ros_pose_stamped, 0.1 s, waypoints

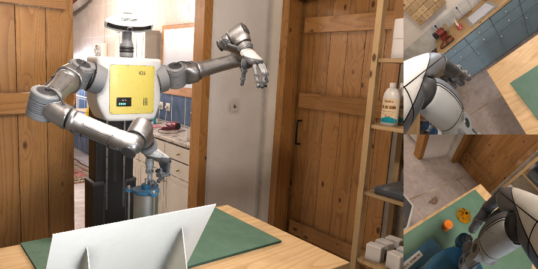R 525 -89 185, 0 -2 -100, -33 95 -2, 6, tips 17 35 122, 19 68 123, 7 47 80, -11 43 71. L 521 340 553, 0 0 -100, -100 0 0, 104, tips 9 10 133, 25 -112 135, 7 -113 135, -11 -113 131. Base. Camera 1878 -830 626, -81 56 -16, 56 83 4
right_pose: {position: {x: 0.5253, y: -0.0893, z: 0.1854}, orientation: {x: 0.165, y: -0.986, z: 0.008, w: 0.001}}
right_gripper: {position: 0.0058}
right_thumb: {thumb_x: 0.0172, thumb_y: 0.0354, thumb_z: 0.1219}
right_index: {index_x: 0.0187, index_y: 0.0680, index_z: 0.1233}
right_middle: {middle_x: 0.0065, middle_y: 0.0468, middle_z: 0.0799}
right_ring: {ring_x: -0.0106, ring_y: 0.0434, ring_z: 0.0715}
left_pose: {position: {x: 0.5209, y: 0.3405, z: 0.5530}, orientation: {x: 0.707, y: -0.707, z: 0.000, w: 0.001}}
left_gripper: {position: 0.1037}
left_thumb: {thumb_x: 0.0088, thumb_y: 0.0099, thumb_z: 0.1331}
left_index: {index_x: 0.0249, index_y: -0.1125, index_z: 0.1348}
left_middle: {middle_x: 0.0065, middle_y: -0.1125, middle_z: 0.1353}
left_ring: {ring_x: -0.0114, ring_y: -0.1132, ring_z: 0.1313}
base: {forward: 0.0000, left: 0.0000, turn_left: 0.000}

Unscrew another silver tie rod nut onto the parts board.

right_pose: {position: {x: 0.5250, y: -0.0901, z: 0.1843}, orientation: {x: 0.006, y: -1.000, z: -0.001, w: -0.001}}
right_gripper: {position: 0.0073}
right_thumb: {thumb_x: 0.0170, thumb_y: 0.0338, thumb_z: 0.1222}
right_index: {index_x: 0.0186, index_y: 0.0672, index_z: 0.1232}
right_middle: {middle_x: 0.0064, middle_y: 0.0470, middle_z: 0.0795}
right_ring: {ring_x: -0.0106, ring_y: 0.0430, ring_z: 0.0708}
left_pose: {position: {x: 0.5218, y: 0.3404, z: 0.5528}, orientation: {x: 0.707, y: -0.707, z: -0.001, w: 0.000}}
base: {forward: -0.0003, left: 0.0001, turn_left: -0.001}
